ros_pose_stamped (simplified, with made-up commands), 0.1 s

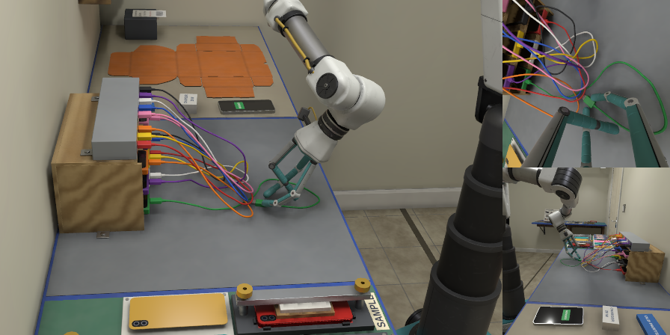R 466 -195 876, 46 -34 -82, -66 48 -57, 46, tips 0 53 154, 15 8 199, -15 9 200. Base. Camera 1068 762 1596, -44 -74 -50, -87 48 5
pose: {position: {x: 0.4657, y: -0.1950, z: 0.8757}, orientation: {x: -0.433, y: 0.850, z: -0.269, w: 0.134}}
gripper: {position: 0.0460}
thumb: {thumb_x: 0.0000, thumb_y: 0.0530, thumb_z: 0.1538}
index: {index_x: 0.0155, index_y: 0.0085, index_z: 0.1994}
middle: {middle_x: -0.0152, middle_y: 0.0088, middle_z: 0.1995}
base: {forward: 0.0000, left: 0.0000, turn_left: 0.000}

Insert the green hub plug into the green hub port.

pose: {position: {x: 0.4671, y: -0.1950, z: 0.8630}, orientation: {x: -0.434, y: 0.849, z: -0.269, w: 0.136}}
index: {index_x: 0.0153, index_y: 0.0085, index_z: 0.1994}
middle: {middle_x: -0.0152, middle_y: 0.0089, middle_z: 0.1995}
base: {forward: 0.0001, left: 0.0000, turn_left: 0.000}
